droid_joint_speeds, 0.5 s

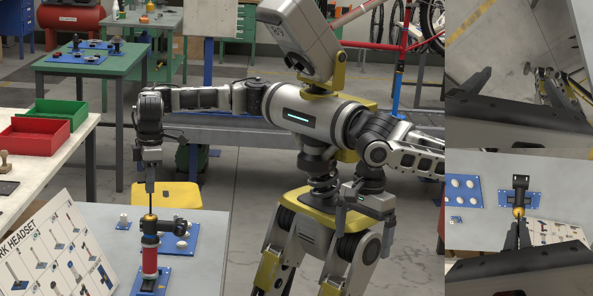R joints 85 37 -77 93 87 -101 83, 474 -162 1015, -1 0 -100, 45 89 -1, 5. L joints 137 94 -123 126 -84 102 -146, 300 380 1031, 0 0 -100, 0 -100 0, 110. Torso joints 434. Base. Camera 1401 1160 1662, -63 -71 -31, -76 65 5

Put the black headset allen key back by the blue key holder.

[0.02, -0.01, 0.01, -0.01, 0.01, -0.02, 0.00, 0.97, 0.00, 0.00, 0.00, 0.00, 0.00, 0.00, 0.00, 0.00, 0.000, 0.000, 0.000, 0.000]
